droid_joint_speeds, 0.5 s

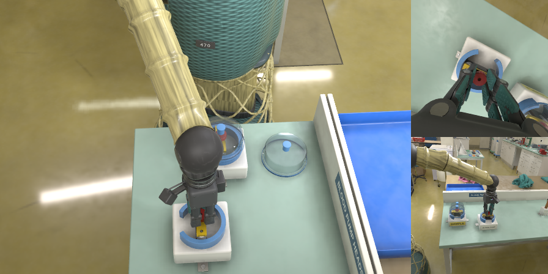R joints 138 -8 31 76 164 64 101, 806 120 121, 1 0 -100, -91 -41 -1, 23. Torso joints 437. Camera 1302 242 1065, -59 -13 -80, -21 98 0

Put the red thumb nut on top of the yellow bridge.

[-0.01, 0.00, 0.01, 0.00, -0.01, 0.00, 1.72, 1.00, 0.002]
